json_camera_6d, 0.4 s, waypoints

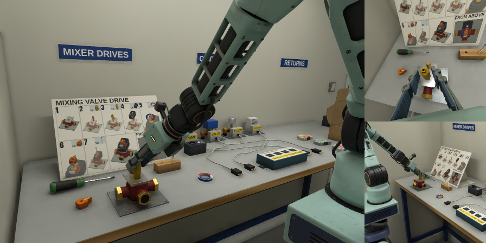R -128 121 708, -58 57 59, 63 -15 76, 38. Base. Camera 401, 3 -97 -23
{"arm": {"position": [-0.128, 0.121, 0.708], "rotation": [-0.521, -0.809, 0.272, 0.629, -0.148, 0.764], "gripper": 0.038}, "base": [0.000, 0.000, 0.000]}

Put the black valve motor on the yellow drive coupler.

{"arm": {"position": [-0.119, 0.098, 0.694], "rotation": [-0.521, -0.809, 0.272, 0.629, -0.148, 0.763], "gripper": 0.038}, "base": [0.000, 0.000, 0.000]}
